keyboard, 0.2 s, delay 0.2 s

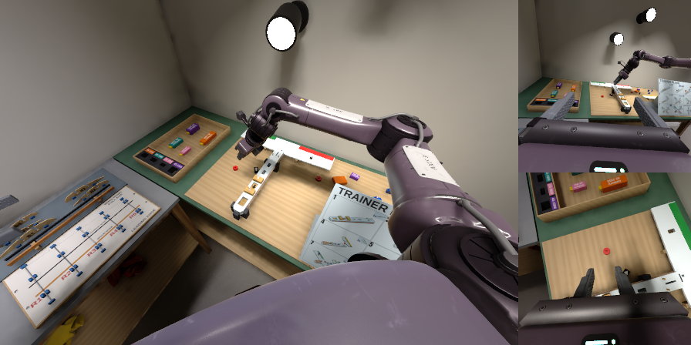R -60 486 497, -36 88 32, 67 0 75, 38. L -509 328 154, 66 7 75, 75 -10 -65, 110. Base. Head -20 50. Camera 657, 0 77 64, 100 0 0

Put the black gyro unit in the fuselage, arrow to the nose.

R> a8 f26 s8 k4 e6 l3 x6
